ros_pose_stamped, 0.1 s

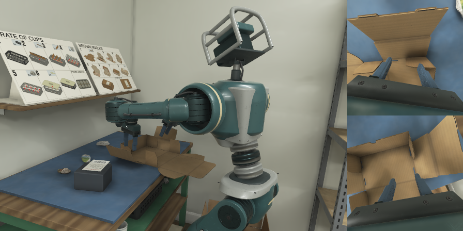R 501 -124 133, 40 8 -91, 19 -98 0, 51. L 525 110 98, 1 0 -100, 99 -12 1, 68. Base. Camera -435 928 518, 63 -75 -19, -76 -65 6
right_pose: {position: {x: 0.5006, y: -0.1236, z: 0.1328}, orientation: {x: -0.973, y: -0.096, z: -0.210, w: 0.020}}
right_gripper: {position: 0.0513}
left_pose: {position: {x: 0.5252, y: 0.1095, z: 0.0981}, orientation: {x: 0.750, y: 0.662, z: 0.004, w: 0.002}}
left_gripper: {position: 0.0684}
base: {forward: 0.0000, left: 0.0000, turn_left: 0.000}

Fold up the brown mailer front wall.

right_pose: {position: {x: 0.4742, y: -0.1508, z: 0.1309}, orientation: {x: -0.955, y: -0.094, z: -0.281, w: 0.027}}
right_gripper: {position: 0.0303}
left_pose: {position: {x: 0.5247, y: 0.1140, z: 0.0921}, orientation: {x: 0.781, y: 0.625, z: -0.004, w: -0.003}}
left_gripper: {position: 0.0687}
base: {forward: 0.0001, left: -0.0001, turn_left: 0.000}
